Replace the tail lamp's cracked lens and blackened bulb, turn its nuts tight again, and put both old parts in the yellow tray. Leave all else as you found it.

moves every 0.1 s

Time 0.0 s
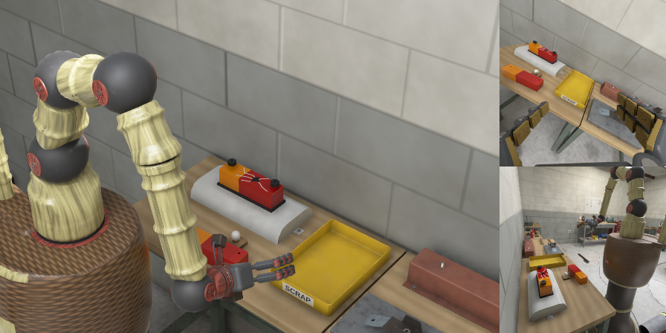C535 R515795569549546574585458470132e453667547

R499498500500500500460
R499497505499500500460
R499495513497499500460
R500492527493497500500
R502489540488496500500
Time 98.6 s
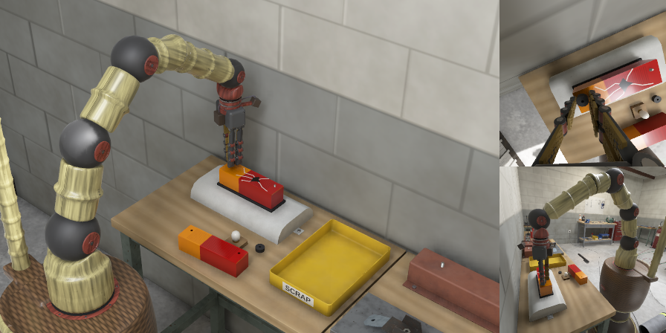C535 R493829728500600500550500413027e439711651

hold
hold
hold
R499498499500525500500
R499498499500550500500
R499499499500563500500
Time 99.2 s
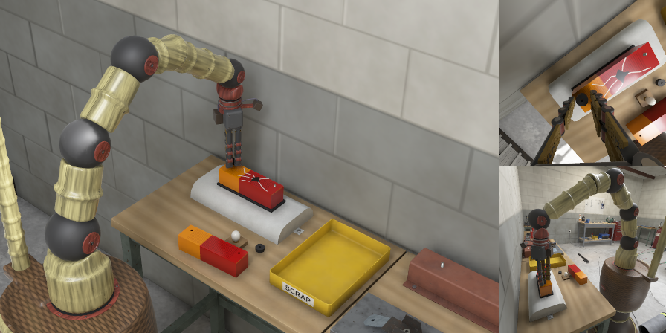C535 R492830728500600500519500402034e439711651

R500499499500564499500
R500499500500564499500
R500498500500564499500
R500499500500563500500
R500499499500563500500
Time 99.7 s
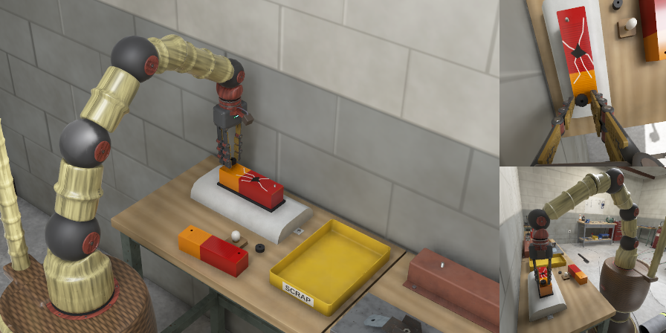C535 R492830729500600499420500441034e439711652

R501499499500564500500
R501498499500564500500
R501498499500563499500
R501499499500563499500
R500499499500564500500
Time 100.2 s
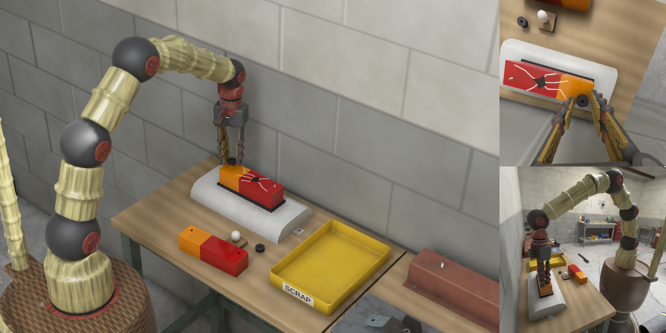C535 R493830729500600499411500547034e440712652

R501499498500564500500
R501498498500563500500
R501499498500563500500
R500499498500564500500
R500499498500564499500
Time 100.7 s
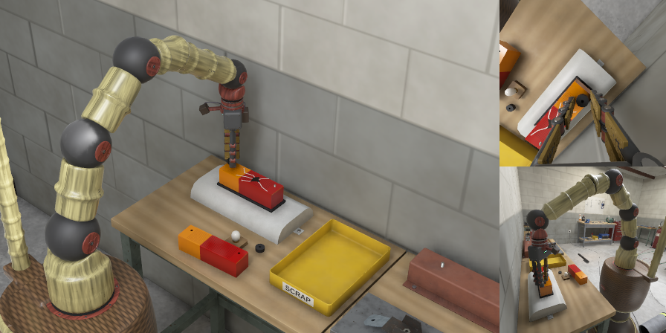C535 R493830729499600500504500600034e440712652

R500498498500563499500
R499498497500563500500
R499499497500564500500
R500499498500564500500
R500499498500563499500
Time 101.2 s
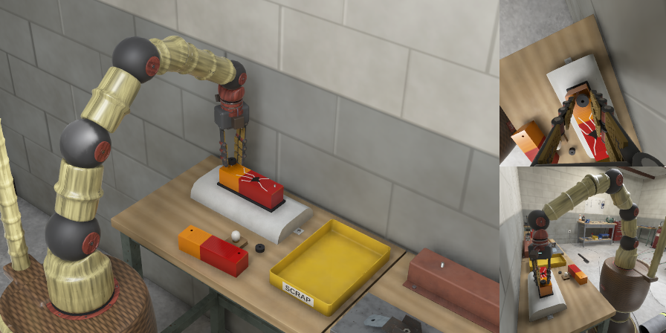C535 R493831728500600500592500539034e440712652

R499499498500559499466
R499498498500539500500
R499498498500516500500
hold
hold
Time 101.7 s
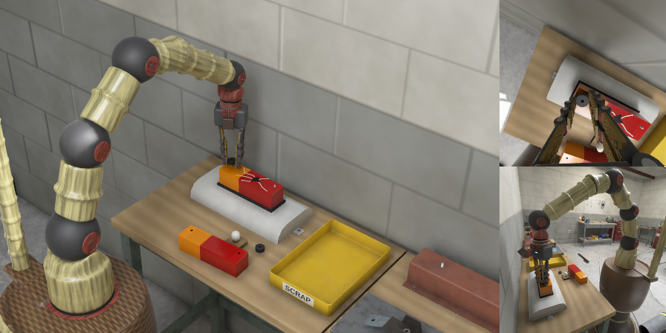C535 R493831728500600500599500484027e440711652

hold
hold
hold
hold
hold
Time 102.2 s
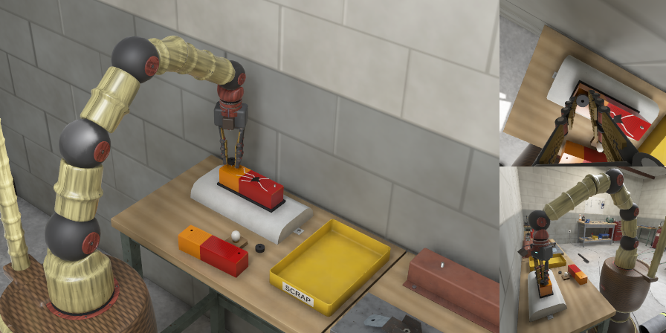C535 R493831728500600500599500484024e440712652

hold
hold
R501498499500475500500
R501498499500450500500
R501498499501436500500
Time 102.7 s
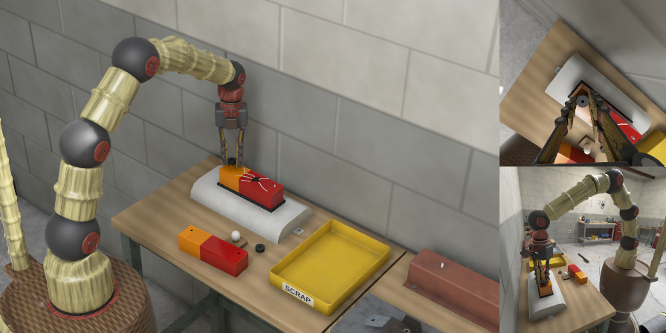C535 R493831728500600500599500516024e440712652

R501497498501435501500
R501497499500435501500
R500497500500435500500
R499497501501434499500
R501497500501435500500
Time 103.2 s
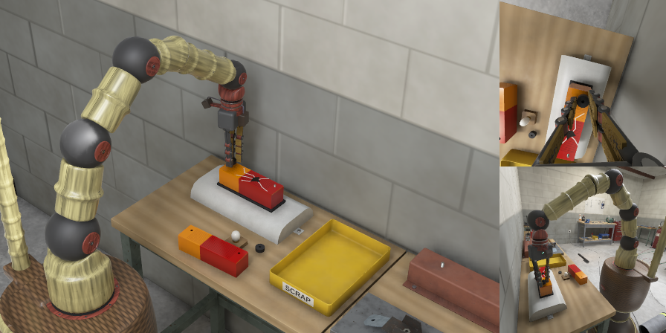C535 R493831728500600500529500596024e440712652

R499497500500435501500
R499497499500434500500
R500496500501434500500
R499496500501435501500
R498497498500435501500
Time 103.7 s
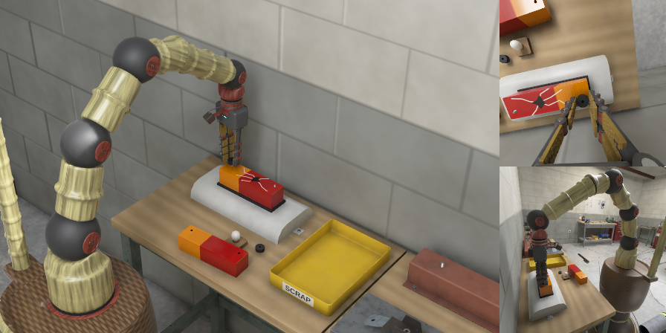C535 R493830728499600499426500567024e440712652

R499496500501435500500
R498497499500435500500
R498497497500435501500
R498497497501434501500
R497497498501434501500
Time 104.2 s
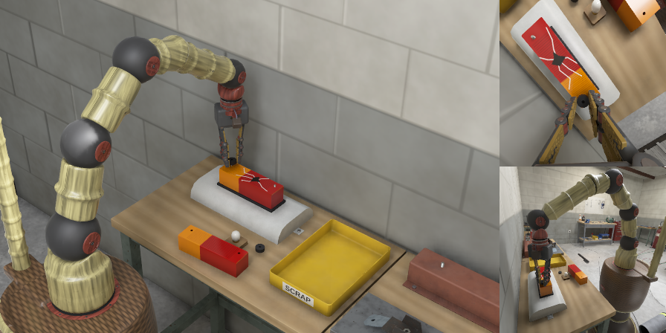C535 R493830729500600500407500463024e440712652

R498497497500435500500
R499497496500435500500
R499498497500436501500
R501498498500436501500
R501498498500436500500
